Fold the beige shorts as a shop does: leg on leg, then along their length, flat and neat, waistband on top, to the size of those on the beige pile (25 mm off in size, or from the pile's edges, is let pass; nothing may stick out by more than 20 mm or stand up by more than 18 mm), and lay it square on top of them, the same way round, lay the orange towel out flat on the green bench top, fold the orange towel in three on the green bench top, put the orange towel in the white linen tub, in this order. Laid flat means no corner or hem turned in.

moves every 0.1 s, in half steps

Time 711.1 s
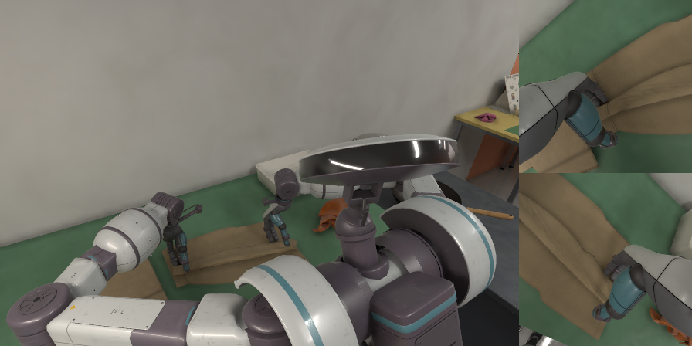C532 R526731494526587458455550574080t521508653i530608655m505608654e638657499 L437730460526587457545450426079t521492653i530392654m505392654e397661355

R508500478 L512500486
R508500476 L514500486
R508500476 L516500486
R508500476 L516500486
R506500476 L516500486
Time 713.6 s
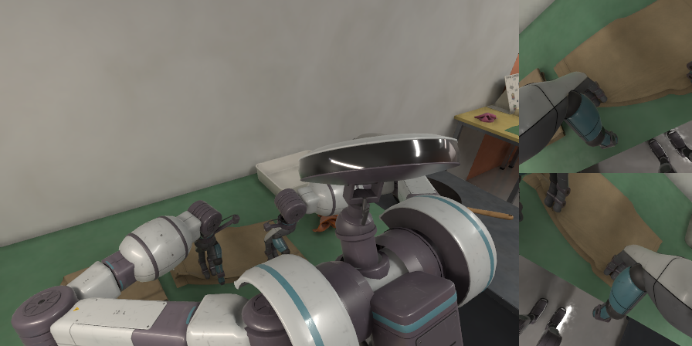C532 R526729458526587458455550574080t521508653i530608655m505608654e633660499 L469727445526587457545450426079t521492653i530392654m505392654e398664356

R498500472 L530500488
R500500474 L528500486
R500500472 L528500486
R502500472 L526500484e502500508
R502500474 L526500484e500498508
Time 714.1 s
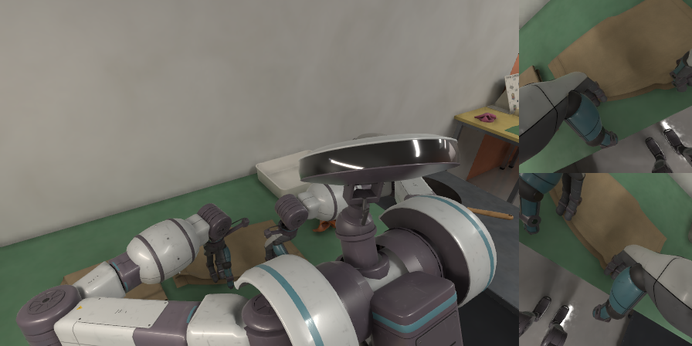C532 R526729451526587458455550574080t521508653i530608655m505608654e631662500 L477727442526587457545450426079t521492653i530392654m505392654e399665357

R502502476 L524500484
R504502474 L524502484
R504500476e494498502 L524502482
R504500476 L524500482
R504500476 L522500482
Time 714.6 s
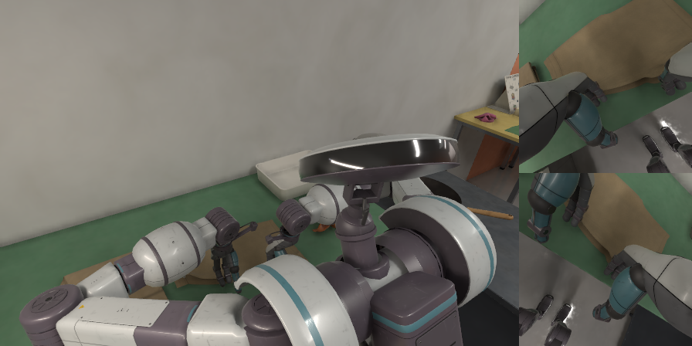C532 R527729445526587458455549574080t521508653i530608655m505608654e629663500 L482728438526587457545450426079t521492653i530392654m505392654e399666359

R506502476 L520500484
R504500486 L512500490
R502500494
hold
L500500500
R500498502t500502500i500499500m501499500 L496496500500502500500t500499500i500502500m500502500
